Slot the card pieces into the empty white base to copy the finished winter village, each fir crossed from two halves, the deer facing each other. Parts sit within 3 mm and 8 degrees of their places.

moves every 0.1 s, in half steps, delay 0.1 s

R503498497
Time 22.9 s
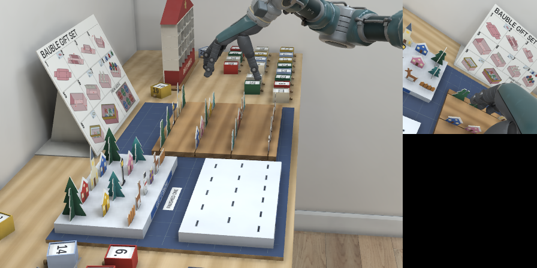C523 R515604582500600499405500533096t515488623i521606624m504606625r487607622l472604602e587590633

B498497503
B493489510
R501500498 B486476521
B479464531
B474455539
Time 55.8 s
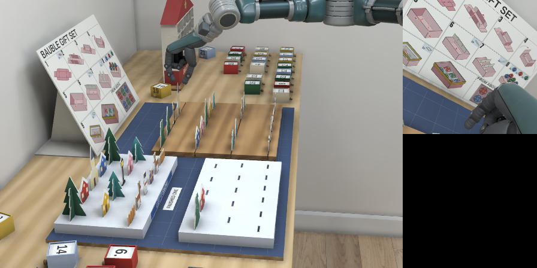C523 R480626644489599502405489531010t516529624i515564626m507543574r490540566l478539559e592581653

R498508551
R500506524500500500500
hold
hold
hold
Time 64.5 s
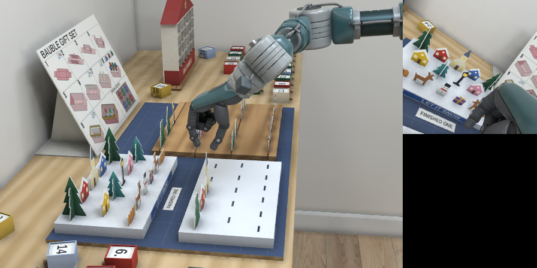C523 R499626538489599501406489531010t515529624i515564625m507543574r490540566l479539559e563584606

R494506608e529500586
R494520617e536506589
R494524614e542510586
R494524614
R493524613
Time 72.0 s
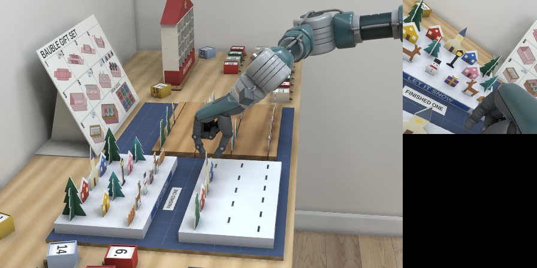C523 R501637551491600500405491529009t515530624i515564625m507544571r490541563l479540556e568591619

R464438566m500500502r500500502e511462536
R453460589500502500500m500500502l500500502
R445478598m500500502r500499501
R445490598502502501500
R445498598l501499501
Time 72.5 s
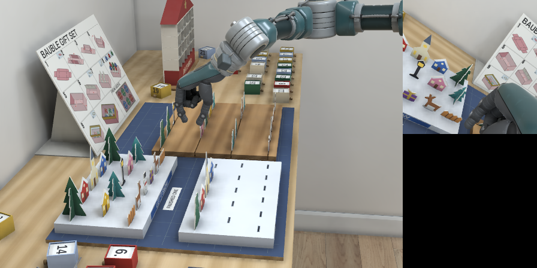C523 R490626570491600500405491530009t515530625i515564625m506543573r490540566l478540559e571583628

R446504599e518496528
R446510599
R449516596502502501500
R454528587
R463536571502502504500
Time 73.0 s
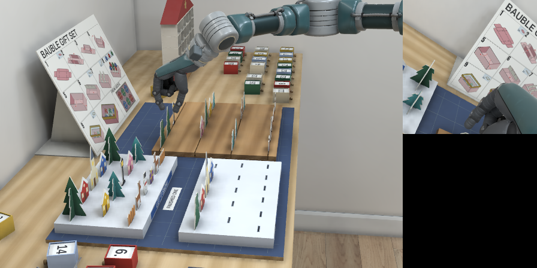C523 R476628595491600501405491531009t515530625i515564625m506543574r490540566l479539560e574583634

R475538544
R490532521
R498516506
hold
hold
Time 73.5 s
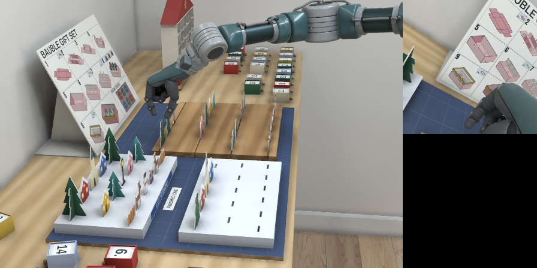C523 R471636603489599502406489531009t515530625i515564625m506543574r490540566l479539560e575587634

hold
R503516497501500498500t500506500i500496500
R503530497
R503534497t500506500i500495500
R501522498t500506499i500495500
R504512498t500505499i500495500
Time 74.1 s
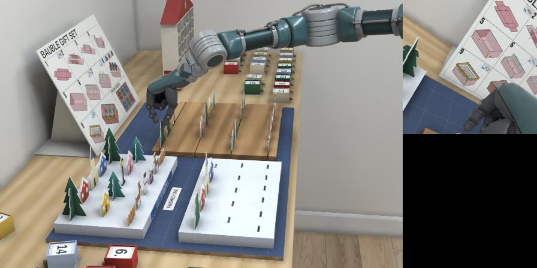C523 R471641603490599502405490531001t515536625i516560625m506543574r490540566l479539560e575589633

R503506497t500505500i501495500
Ri501495500
Ri501495500
Rt500503499i500496499l500500499
Rt501508497i501493497m500500498r500501498l500501498
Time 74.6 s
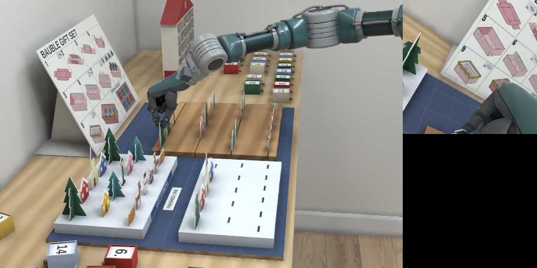C523 R471642603490599502405490531000t515540625i517554626m506543574r490540566l479539560e575590633

Rt502511496i502491496m500500497r500500497l501500497
R503488497i501494497m500500497r500500497l501500497e500490500
R505472494t502511496i501495497m500500497r500500497l501500497e500482503
R520462480i501495497m500500497r500500497
R543468453i501496497m500500497r500500497l500500498
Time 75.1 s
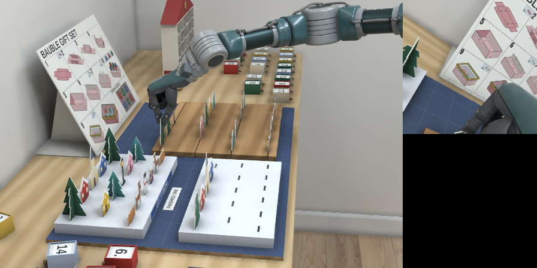C523 R471639603490599502405489531000t515539625i517551625m506543570r490540562l479539556e575589633

R564474429m500500497r500500497l500500498
R576482412
R580488408i501492497m500500497r500501497l500501498e503496505
R582492405
R580492408
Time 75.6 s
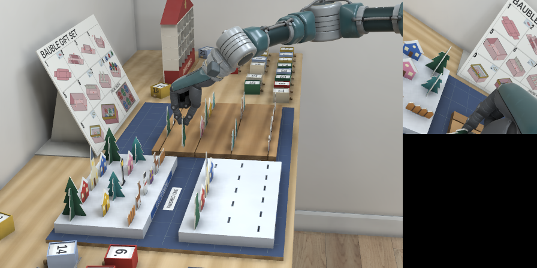C523 R488634585489599502406489531000t515542624i517554625m506544566r490540558l479540553e577587636

R577496411m500501498r499501499l500501499
R564504426
R547514445
R527514468r500502499l500501499
R513508485
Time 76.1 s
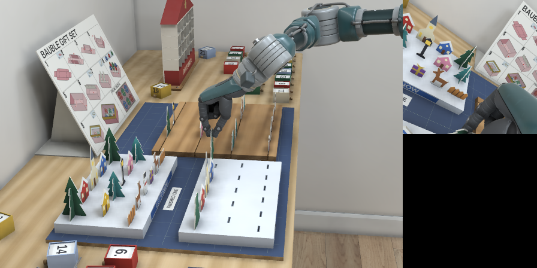C523 R504635567489599502406489531000t515542624i517554625m506545563r490542557l478541552e575589633

hold
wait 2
R503504497500502500500
R504508495503504500500
R505510497
R503508497
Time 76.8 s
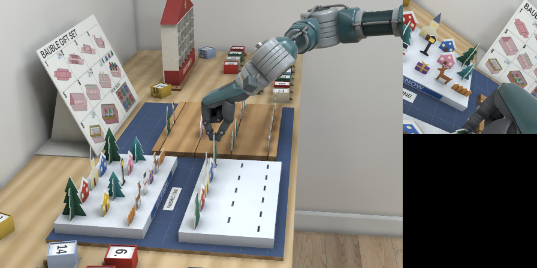C523 R505636566490599503406490532000t515542624i517554625m506545563r490543556l478542551e574590632

R503510500t503508497
R501512498
R503514497e500502497
R503512497
R501508498
